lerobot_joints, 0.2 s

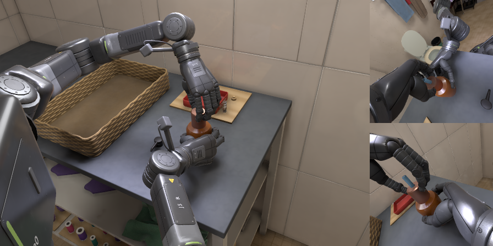R joints 57 -9 -89 84 -10 -54 147, 421 318 893, 14 90 -41, 99 -16 0, 64, tips 15 9 124, 25 88 125, 7 88 125, -10 43 56, -22 42 51. L joints 57 70 -41 100 109 -83 -50, 419 321 970, -1 0 -100, -23 97 0, 31, tips 8 -25 123, 22 -69 125, 5 -72 125, -12 -65 122, -27 -67 110. Torso joints 272. Base. Camera 261 -326 1472, 15 77 -63, 97 -24 -7
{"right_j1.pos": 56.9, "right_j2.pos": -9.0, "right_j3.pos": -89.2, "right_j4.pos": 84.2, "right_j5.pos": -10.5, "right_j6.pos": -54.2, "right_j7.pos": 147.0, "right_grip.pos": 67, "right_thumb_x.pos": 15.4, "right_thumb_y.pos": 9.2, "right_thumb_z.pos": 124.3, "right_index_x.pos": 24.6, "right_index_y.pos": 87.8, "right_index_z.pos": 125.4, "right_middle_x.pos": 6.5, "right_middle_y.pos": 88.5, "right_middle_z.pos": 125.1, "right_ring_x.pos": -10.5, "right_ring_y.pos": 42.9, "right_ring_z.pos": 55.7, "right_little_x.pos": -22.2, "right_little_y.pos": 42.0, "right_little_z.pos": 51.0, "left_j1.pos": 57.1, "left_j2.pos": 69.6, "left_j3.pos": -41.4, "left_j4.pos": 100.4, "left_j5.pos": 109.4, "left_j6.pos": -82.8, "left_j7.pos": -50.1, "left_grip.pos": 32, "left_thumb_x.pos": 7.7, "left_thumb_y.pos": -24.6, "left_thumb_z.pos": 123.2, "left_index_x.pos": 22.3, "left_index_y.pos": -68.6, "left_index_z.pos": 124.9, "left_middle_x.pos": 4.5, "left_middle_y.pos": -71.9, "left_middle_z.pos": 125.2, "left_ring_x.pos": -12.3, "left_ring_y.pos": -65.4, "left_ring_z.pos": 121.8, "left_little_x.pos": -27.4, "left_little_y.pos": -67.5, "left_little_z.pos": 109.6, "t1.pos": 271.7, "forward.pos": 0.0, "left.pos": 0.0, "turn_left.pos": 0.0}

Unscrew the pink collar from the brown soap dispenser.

{"right_j1.pos": 56.5, "right_j2.pos": -9.2, "right_j3.pos": -89.5, "right_j4.pos": 83.7, "right_j5.pos": -10.9, "right_j6.pos": -54.5, "right_j7.pos": 147.2, "right_grip.pos": 51, "right_thumb_x.pos": 15.1, "right_thumb_y.pos": 55.9, "right_thumb_z.pos": 110.5, "right_index_x.pos": 22.0, "right_index_y.pos": 61.9, "right_index_z.pos": 122.3, "right_middle_x.pos": 5.5, "right_middle_y.pos": 61.5, "right_middle_z.pos": 119.1, "right_ring_x.pos": -10.7, "right_ring_y.pos": 43.1, "right_ring_z.pos": 55.2, "right_little_x.pos": -21.5, "right_little_y.pos": 41.1, "right_little_z.pos": 50.7, "left_j1.pos": 53.0, "left_j2.pos": 78.1, "left_j3.pos": -41.1, "left_j4.pos": 112.7, "left_j5.pos": 97.9, "left_j6.pos": -66.5, "left_j7.pos": -19.5, "left_grip.pos": 16, "left_thumb_x.pos": 22.7, "left_thumb_y.pos": -64.6, "left_thumb_z.pos": 105.2, "left_index_x.pos": 19.6, "left_index_y.pos": -44.6, "left_index_z.pos": 116.9, "left_middle_x.pos": 4.0, "left_middle_y.pos": -56.3, "left_middle_z.pos": 120.0, "left_ring_x.pos": -12.3, "left_ring_y.pos": -63.8, "left_ring_z.pos": 121.8, "left_little_x.pos": -27.4, "left_little_y.pos": -66.1, "left_little_z.pos": 109.6, "t1.pos": 271.5, "forward.pos": 0.0, "left.pos": 0.0, "turn_left.pos": 0.0}
